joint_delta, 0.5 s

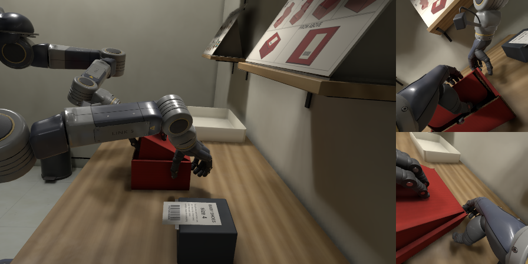R joints 23 70 -65 50 85 -64 -15, 647 -81 866, -19 25 -95, 79 61 0, 54, tips 15 12 124, 21 82 125, 4 81 125, -12 82 121, -28 84 109. L joints 15 86 -105 104 17 -82 101, 543 -10 922, 46 -2 -89, -89 4 -46, 66, tips 15 -8 124, 21 -90 125, 4 -90 125, -12 -86 121, -26 -82 111. Torso joints 515. Base. Camera 599 -745 1193, 11 95 -30, 99 -9 9

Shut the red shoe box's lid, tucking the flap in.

R500500500499500500499499t500500500i499499500m500499500l500500500 L500500501498506502497487t500497500i500503501m500501500r500501500l499496498 B500500500
